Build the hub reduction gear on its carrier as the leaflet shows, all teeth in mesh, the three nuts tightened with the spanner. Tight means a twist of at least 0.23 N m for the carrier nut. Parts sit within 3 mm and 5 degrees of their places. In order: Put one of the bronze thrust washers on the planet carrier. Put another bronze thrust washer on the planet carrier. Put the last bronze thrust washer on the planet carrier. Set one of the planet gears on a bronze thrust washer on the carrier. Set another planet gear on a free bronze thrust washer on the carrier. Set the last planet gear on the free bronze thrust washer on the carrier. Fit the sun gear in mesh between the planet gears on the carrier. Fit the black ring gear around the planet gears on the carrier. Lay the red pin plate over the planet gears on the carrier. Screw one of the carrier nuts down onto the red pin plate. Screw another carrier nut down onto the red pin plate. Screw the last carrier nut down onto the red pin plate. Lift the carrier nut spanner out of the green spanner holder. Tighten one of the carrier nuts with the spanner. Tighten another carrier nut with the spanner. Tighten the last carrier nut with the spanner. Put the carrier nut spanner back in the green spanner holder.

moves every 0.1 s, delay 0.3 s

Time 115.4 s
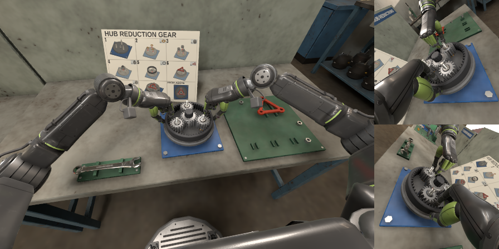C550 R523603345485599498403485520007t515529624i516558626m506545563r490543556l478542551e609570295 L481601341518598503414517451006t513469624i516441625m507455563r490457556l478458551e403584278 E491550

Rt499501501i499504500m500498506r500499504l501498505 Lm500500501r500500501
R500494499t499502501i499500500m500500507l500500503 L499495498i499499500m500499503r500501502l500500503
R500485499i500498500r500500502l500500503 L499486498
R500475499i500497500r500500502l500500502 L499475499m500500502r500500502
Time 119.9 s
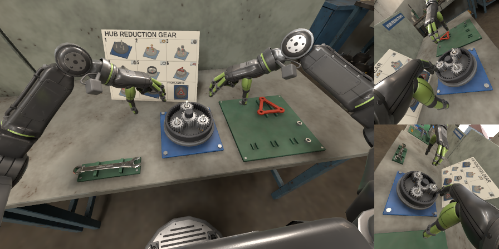C550 R537582350486599499405487528096t515488623i524605624m507606626r490540566l479539560e614561293 L467581340518598504415517451082t515502624i523405626m506406625r490460566l479461559e397575278 E491550

R541511527499526497500t500513500i500488500m500488500 L470495493t500488500i500511500m500512500
R541511527499526496500t500512500i500489500m500488500 L468495492t500490500i500512500m500512500
R541511527499526496500t500503500i500499500m500499500 L469495492501499500500t500491500i500512500m500512500
R541511528500526497500t501512499i500495499m500494499r500500498l500501498e501498499 L469495492t500492500i500506500m500506500
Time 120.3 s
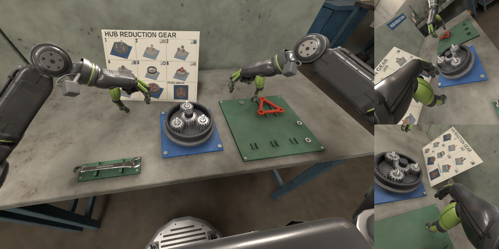C550 R555587362490599500421492561067t515506624i524586626m507589625r490540566l479539560e618560288 L457580337517598505414518451052t515487624i523419626m506419626r490460566l479461559e390573273 E491550

R541512527500526497500t500503500i500498500m500496500r500500501l500501500e500496501 L469495492501500501500t500497500i500504500m500504500
R541513526501526497500r500500501e498501503 L469495492t500497500
R536515523501523497500t500506499i500496500m500497500r500501500l501500500e496504505 L471495493t500497499i500504499m500503499
R527517519501518498500t500499500i501500500m500499500r500501500l500499500e496504504 L475496494501500500500t500500499i500501500m500501500
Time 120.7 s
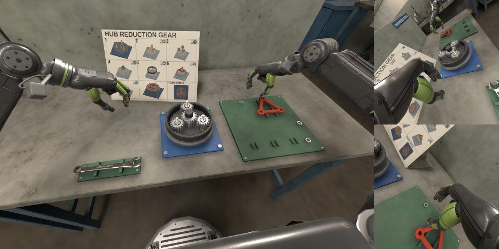C550 R573593374495600501451496587047t515517624i524578625m507581625r490540565l478539559e620559286 L443578334517598507415518451030t515476625i523431626m506432626r490460566l479461559e384572265 E491550

R518519513501512498500i500501500r500499500 L479496495t500499500m500499500
R511521506501507498500i500502500r500499500 L481497495m500499500
R504516502501503499500 L487497496500499501500
R501508500 L494498497
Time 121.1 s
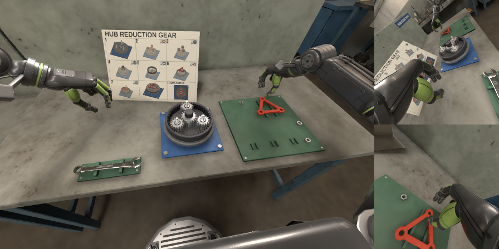C550 R588600384498600503480497598042t515520624i524576625m507577625r490541566l479539559e619560287 L432576331516598508415518451025t515474624i523434625m506434625r490460566l479461559e380570259 E491550

hold
R499499499500500500500
hold
R499504499
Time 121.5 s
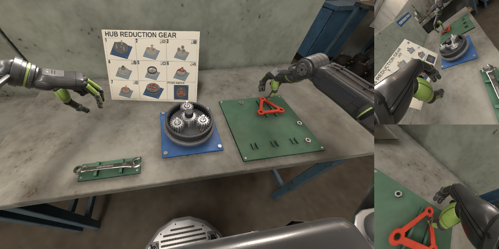C550 R590606385499600504484496599045t515517624i524577625m507577625r490540566l478539559e618562288 L427575330515598508415518450026t515474624i523433626m506433625r490460566l479461559e378569256 E491550

R500513498
R500518498500500501500
R499515499
R499510499
hold
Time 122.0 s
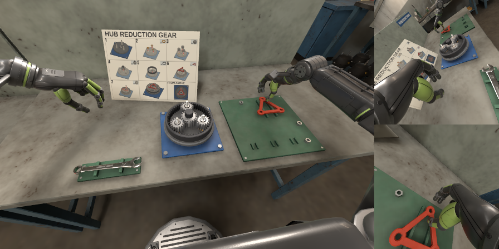C550 R590609385500600504484496599045t515517624i524577625m507577625r490540566l478539559e618563288 L427575330515598508415517450026t515474624i523433626m506433625r490460566l479461559e378569256 E491550

hold
Rt500505500i500495500m500496500
hold
Rt500505500i500495500m500495500
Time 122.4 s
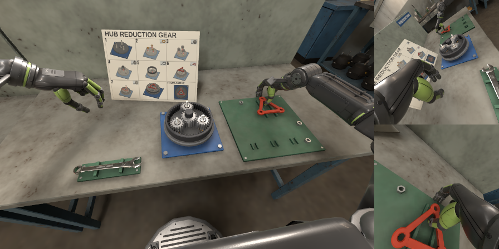C550 R589614385499600503484496599045t515517624i524577625m507577625r490540566l478539559e618564287 L427575330515598508415517450026t515474624i523433626m506433625r490460566l479461559e378569256 E491550

Rt500504500i500495500m500496500
Rt500504500i500496500m500496500
Rt500504500i500495500m500496500
Rt500504500i500495500m500496500
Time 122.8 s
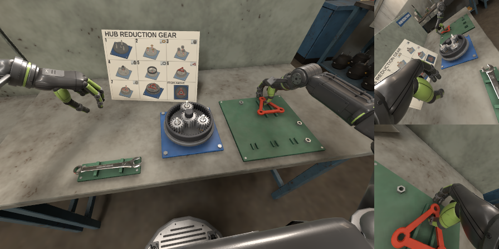C550 R589614385499600504484496599036t515521624i524572625m507573625r490540566l478539559e618564287 L427575330515598508415517451026t515474624i523433626m506433625r490460566l479461559e378569256 E491550

Rt500504500i500495500m500496500
Rt500499500i500495500m500496500
Rt500501500i500499500m499500500
Rt501513497i499495498m500496498r500501499l501501499
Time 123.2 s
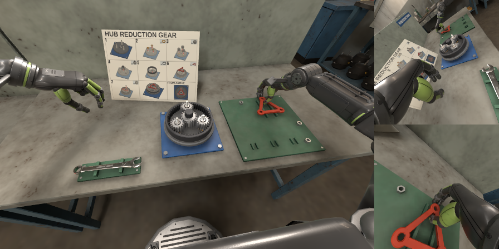C550 R589614385499600504484496599028t515525624i524567625m506568625r490540566l478539559e618564287 L427575330515598508415517450026t515474624i523433626m506433625r490460566l479461559e378569256 E491550

Rt503526492i498490496m500491496r500500497l501501498
Rt504533488i498486495m500486494l501501497
Rt504530489r500500497
Ri498485495m499486494r500500497l501500498
Rt503529489r500500497l500500498
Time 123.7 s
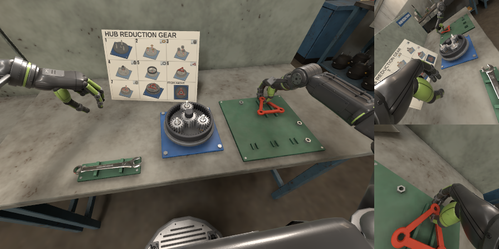C550 R589614385499600503484496599022t515528624i524565625m507566625r490540564l479539558e618564287 L427575330515598508415517451026t515474624i523433626m506433625r490460566l479461559e378569256 E491550

Rr500500497l500500498
R500497499
R500491499i497485495r500501497l500501498
R500482499
R499470499
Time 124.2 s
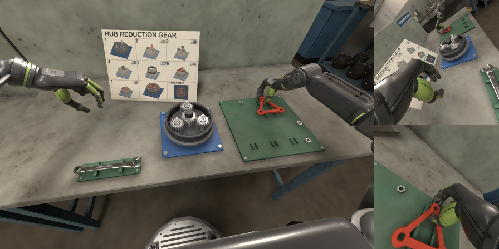C550 R589614385499600503484496599021t515528624i525564625m506565624r490540560l479540555e618564287 L427575330515598508415517450026t515474624i523433626m506433625r490460566l479461559e378569256 E491550

R498460499m500488496r500501498l500501498
R493456497
R484460494
R467469489498500499500t504530488r499502499
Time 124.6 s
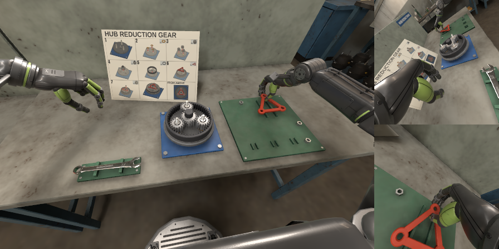C550 R589608385498600504484496599021t515527624i524564625m506565624r490541558l478541553e618562287 L427575330515598508415517451026t515474624i523433626m506433625r490460566l479461559e378569256 E491550

R452479485e492494512
R443486483498500499500e489495515 L499500499
R443489482497500499500
R442490482497500500500
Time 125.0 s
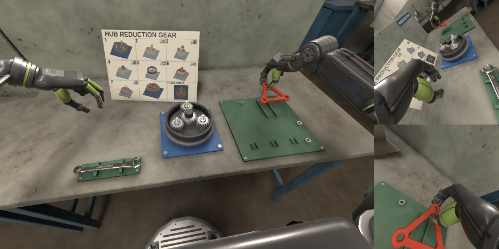C550 R582592383499600503484496599022t515528624i524564625m506565624r490542556l478542551e617559289 L427575330515598508415517450026t515474624i523433626m506433625r490460566l479461559e378569256 E491550

R442491481497500500500
R442491481497500500500
R443491482497500499500
R443491482497500499500
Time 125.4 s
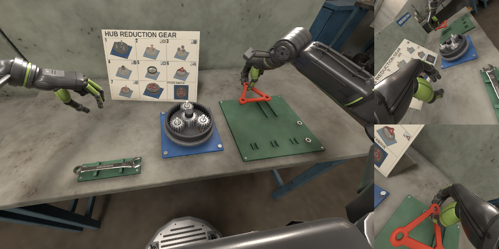C550 R558588375500600501484499599022t515527624i524564625m506565624r490543556l478542551e612558296 L427576330515598508415517450026t515474624i523433626m506433625r490460566l479461559e378569256 E491550

R443491482497500500500e465494525
R442492481497500500500
R444492481497499500500
R450496483497499500500
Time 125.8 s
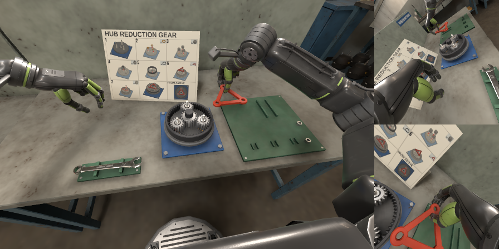C550 R533585367500600498485502599022t516527624i524564625m506565624r490543556l478542551e600558306 L427576330515598508415517450026t515474624i523433626m506433625r490460566l479461559e378569256 E491550

R458502486
R472510491498500500500
R485515494
R495510497
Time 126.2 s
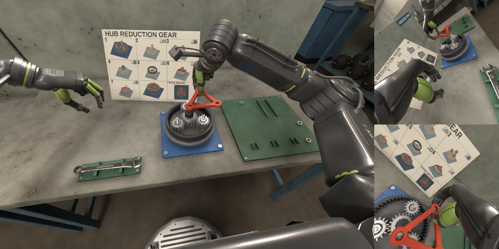C550 R509583360501600494484506599022t516527624i524564625m506565624r490543556l478542551e583556315 L427576330515598508415517451026t515474624i523433626m506433625r490460566l479461559e378569256 E491550

hold
hold
hold
hold
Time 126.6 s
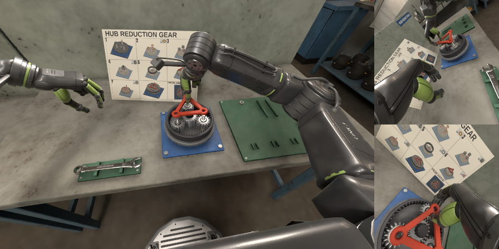C550 R501588357501600493484507598022t516527624i524564625m506564624r490543556l478542551e576559317 L428576330515598508415518450026t515474624i523433626m506433625r490460566l479461559e379569256 E491550

hold
R502498499t502531488
R503498499
hold
hold
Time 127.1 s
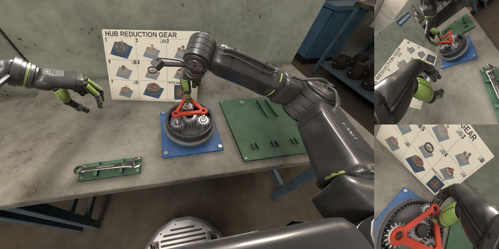C550 R501588357501600493484507598022t516527624i524564625m506564624r490543556l478542551e576559317 L427576330515598508415518451026t515474624i523433626m506433625r490460566l479461559e378569256 E491550

hold
R500501498501500501500
R500503497502500502500
R501502498501500502500
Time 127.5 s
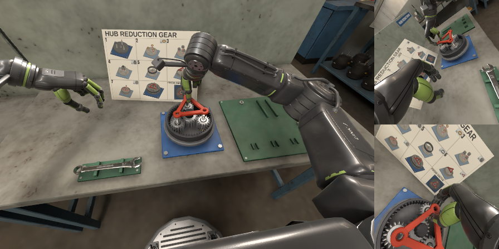C550 R501588357501600493484507598022t515527624i524564625m506565624r490543556l478542551e577559317 L427576330515598508415518450026t515474624i523433626m506433625r490460566l479461559e378569256 E491550

hold
hold
hold
R501499499499500500500
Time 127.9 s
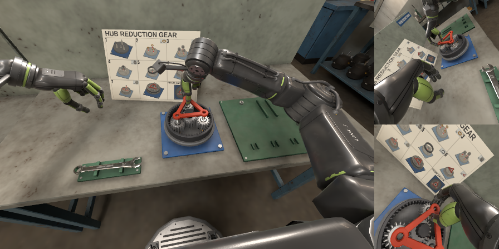C550 R501590356498600495484505599022t515527624i524564625m506565624r490543556l478542551e578560316 L427576330515598508415518450026t515474624i523433626m506433625r490460566l479461559e378569256 E491550

R502500499499500501500
R502502499
R501503499
R501504499499500500500
R501503499
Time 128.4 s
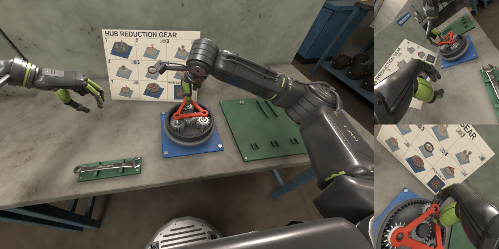C550 R501590356497600494484505599022t515527624i524564625m506565624r490543556l478542551e578561316 L427576330515598508415518451026t515474624i523433626m506433625r490460566l479461559e378569256 E491550

R501502499
hold
hold
hold
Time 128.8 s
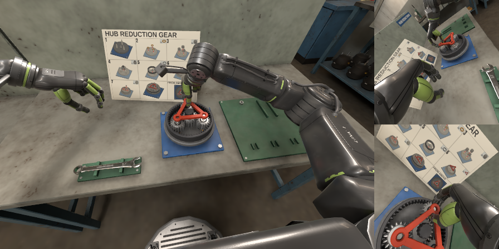C550 R501592356497600494484506599022t515527624i524564625m506565624r490543556l478542551e579562316 L427576330515598508415518451026t515474624i523433626m506433625r490460566l479461559e378569256 E491550

R501502499
R501506499
R501506499
R501503499
R501501499
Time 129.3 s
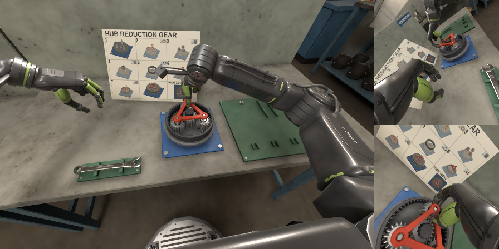C550 R501594356497600494484506599022t515527624i524564625m506565624r490543556l478542551e579563316 L427576330515598508415518451026t515474624i523433626m506433625r490460566l479461559e378569256 E491550

Re501498500
hold
Rt503531487m499489496
R501500499500500500500t502524492i498489497m499492498
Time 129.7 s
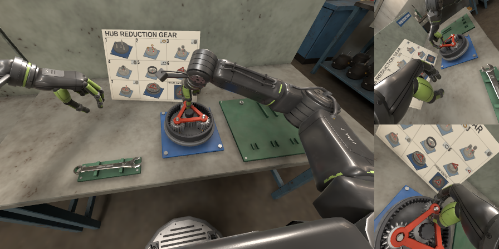C550 R501596356497600494484505599022t515527624i524564625m506565624r490543556l478542551e579564315 L427576330515598508415518451026t515474624i523433626m506433625r490460566l479461559e378569256 E491550

R501499499t501508498i499496499m500497499
Rt500499500i500501500m501501500
R501498499t500497500i500503500m501503500
R501495499t500496499i500506500m500505500
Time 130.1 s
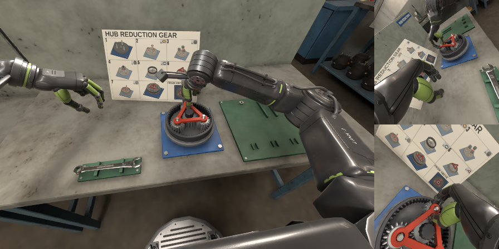C550 R501596357497600495484505599022t515527624i524564625m506565624r490543556l478542551e579564315 L427576330515598508415518451026t515474624i523433626m506433625r490460566l479461559e378569256 E491550

R501484499t500496499i500507500m500506500r500498504l500499504
R503473500i500504501m500504501r500499504l500499503
R513472503500497500500t500500501m500501501r500498507l501498506
R526478508501494500500m500500501r500499507l501498506
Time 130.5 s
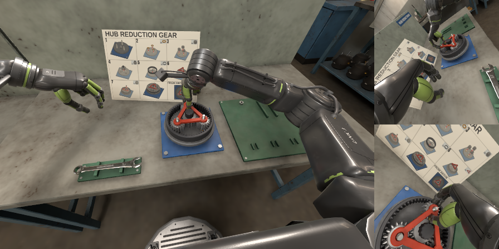C550 R501595356497600494484505599029t515524624i524567625m506568624r490543556l478542551e579563315 L427576330515598508415517450026t515474624i523433626m506433625r490460566l479461559e378569256 E491550

R542492515501492500500t501509499i499496499m500497499r500499505l501499504
R555505519501489500500t500502500i500498500m500499500r500500503l500500502e544501479
R560512521501488500500t501509498i499494499m500496499r501500500e546504474
R561513521502487500500t500498500i500501500m500501500r500500501e539505474
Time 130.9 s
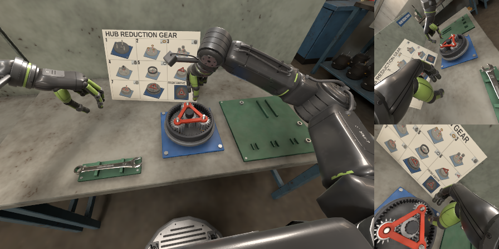C550 R508585359498600495478504597034t515522625i524571626m506571625r490540564l479539558e583559315 L428576330516598508415518451026t515474624i523433626m506433625r490460566l479461559e379569256 E491550

R559513521502487500500i500501500m500499500e533503475
R559513521502488500500
R558515521502488500500
R555518519502488499500
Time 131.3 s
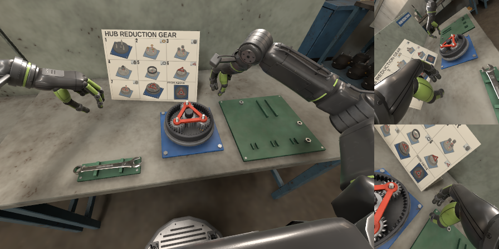C550 R530589368499600496463503593024t516528623i523567625m506568625r490540565l478539559e601560305 L427575330515598508415517451026t515474624i523433626m506433625r490460566l479461559e378569256 E491550

R544520515502491499500
R531521511501493500500
R517524505501496500500
R507524501
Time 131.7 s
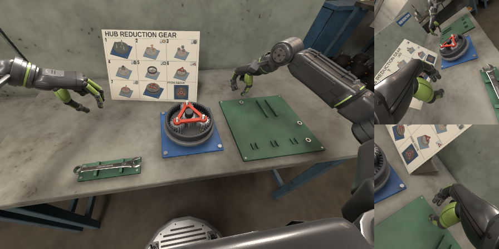C550 R558597378500600499445501584029t515525624i524569625m506568625r490540566l478539559e610561297 L427576330515598508415517450026t515474624i523433626m506433625r490460566l479461559e378569256 E491550

R502515499
hold
hold
hold
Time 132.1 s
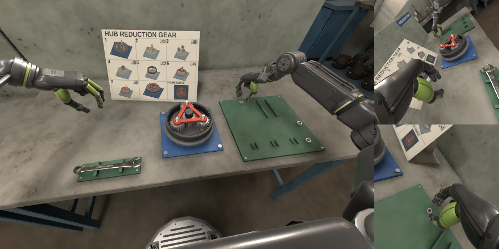C550 R565608381500600499441500581029t515525624i524569625m506568625r490540566l478539559e611565295 L427576330515598508415517450026t515474624i523433626m506433625r490460566l479461559e378569256 E491550

hold
hold
R498499499
hold
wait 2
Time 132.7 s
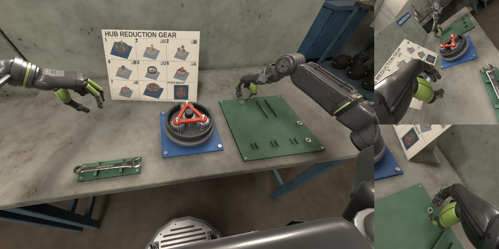C550 R564608381500600500441500581029t515525624i524569625m506568625r490540566l478539559e611565294 L427576330515598508415517450026t515474624i523433626m506433625r490460566l479461559e378569256 E491550

R500503500500495500500
R501508501500491500500
R501513501500492500500
R501514501500494500500
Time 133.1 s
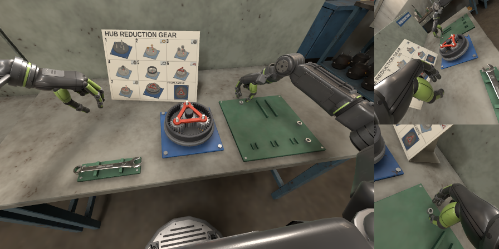C550 R564608381500600500441500580029t515525624i524569625m506568625r490540566l478539559e611565295 L427576330515598508415517450026t515474624i523433626m506433625r490460566l479461559e378569256 E491550

R500512500500496500500
R500508499
hold
R500500499
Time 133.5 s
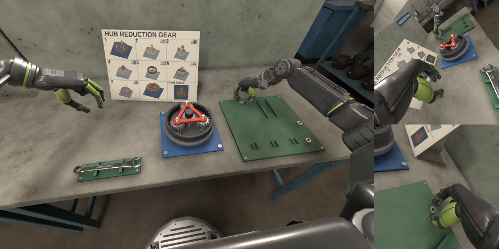C550 R564614382500600499432501574029t515525624i524569625m506568625r490540566l478539559e609568296 L427576330515598508415517450026t515474624i523433626m506433625r490460566l479461559e378569256 E491550

Rt500504500i500495500m500496500
hold
Ri500495500m500496500
Rt500503500i500495500m500496500
Rt500503500i500495500m500496500
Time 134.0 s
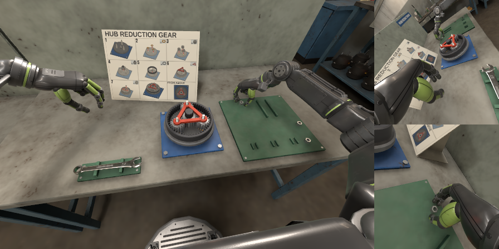C550 R564616382500600499431500573028t515525624i524568625m506568625r490540566l478539559e609569296 L427576330515598508415517451026t515474624i523433626m506433625r490460566l479461559e378569256 E491550

Ri500494499m500495500
Rt500503500i500494499m500495500
Rt500503500i500495500m500495500
Rt500498500i500501500m500498500
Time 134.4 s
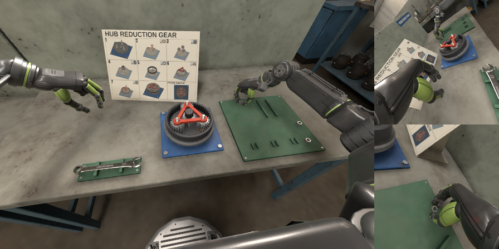C550 R564616382500600499431500573018t515530624i524563626m506562625r490540566l478539559e609569296 L427576330515598508415517450026t515474624i523433626m506433625r490460566l479461559e378569256 E491550

Rt500503499i499500499m500499499
Rt500508498i499498499m500498499r500500497l501500498
Rt501512497i499495499m500497498
Rm500496498r500500497l501501497
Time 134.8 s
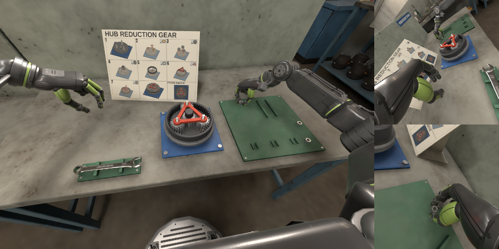C550 R564616382500600499431500573013t515530624i524558626m506558626r490540566l478539559e609569296 L427576330515598508415517451026t515474624i523433626m506433625r490460566l479461559e378569256 E491550

Ri499494498m500495498r500500497
Rl501500498
Rr500500497l500500498
hold
